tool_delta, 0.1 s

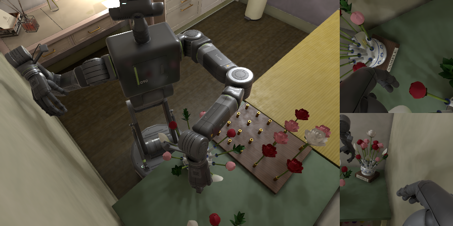R -441 673 512, 51 86 -8, 27 -25 -93, 96, tips 15 -12 123, 21 106 124, 4 106 125, -13 107 122, -28 104 102. L 92 803 262, 37 85 37, 15 -44 88, 75, tips 14 -2 124, 24 -92 125, 7 -91 125, -10 -40 64, -21 -39 58. Base. Camera 1092, -3 83 55, 100 3 0

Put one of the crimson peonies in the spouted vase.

R499500500500500500500 L443512509508506487501t500500500i500500499m500500500r500500501l500500502 B500500500
